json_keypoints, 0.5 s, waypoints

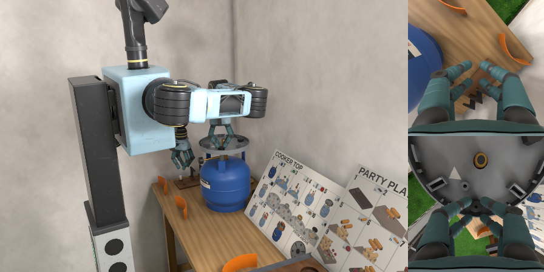R 384 124 1008, 0 0 -100, 87 -49 0, 14, tips 18 -15 131, 19 15 131, -19 15 131, -19 -15 131. L 302 360 846, 0 0 -100, -57 82 0, 12, tips 18 14 131, 19 -14 131, -19 -14 131, -19 14 131. Base. Camera -208 -1041 1466, 39 87 -31, 90 -42 -5
{"right": {"points": [384.1, 124.3, 1127.6, 369.9, 132.3, 1007.6, 399.0, 115.8, 1007.7], "thumb": [18.4, -14.7, 131.0], "index": [18.6, 15.0, 130.6], "middle": [-18.6, 15.1, 130.8], "ring": [-18.6, -15.0, 130.8]}, "left": {"points": [302.5, 360.6, 966.1, 292.9, 373.5, 846.1, 311.0, 347.2, 846.1], "thumb": [18.1, 13.8, 131.3], "index": [18.6, -14.3, 131.4], "middle": [-18.6, -13.9, 130.6], "ring": [-18.6, 14.1, 130.7]}, "base": [0.0, 0.0, 0.000]}

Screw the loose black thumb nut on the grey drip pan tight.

{"right": {"points": [384.2, 123.8, 1119.8, 372.6, 111.8, 999.8, 396.4, 135.7, 999.8], "thumb": [18.4, -14.8, 130.8], "index": [18.6, 15.9, 130.6], "middle": [-18.6, 15.9, 130.7], "ring": [-18.6, -14.8, 130.5]}, "left": {"points": [302.6, 360.3, 966.2, 293.1, 373.1, 846.2, 311.0, 347.1, 846.2], "index": [18.6, -14.3, 131.5], "middle": [-18.6, -14.0, 130.5], "ring": [-18.6, 14.2, 130.7]}, "base": [-0.1, -0.1, 0.000]}
